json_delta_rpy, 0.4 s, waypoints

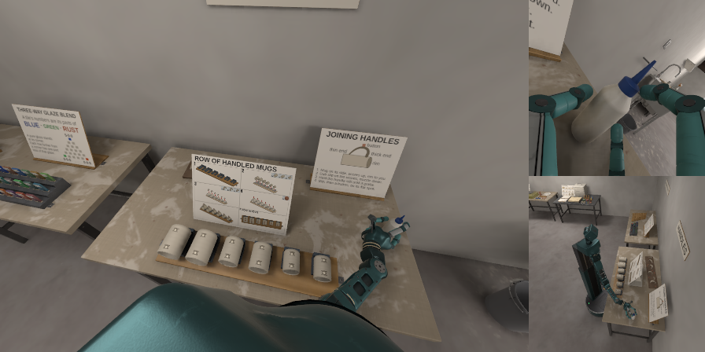R 702 -106 69, 94 -34 -7, -33 -93 18, 68, tips 0 -44 153, 37 21 152, -35 20 152. Base. Head 42 48. Camera 89 53 766, 50 45 -74, 67 -74 0

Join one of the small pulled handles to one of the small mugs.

{"arm": {"position": {"x": 0.1, "y": -0.1, "z": 4.0}, "thumb": {"thumb_x": 0.0, "thumb_y": 1.4, "thumb_z": 0.0}, "index": {"index_x": 0.2, "index_y": -0.4, "index_z": 0.0}, "middle": {"middle_x": -1.0, "middle_y": -0.1, "middle_z": 0.1}}, "head": {"pan": -0.1, "tilt": 0.0}}
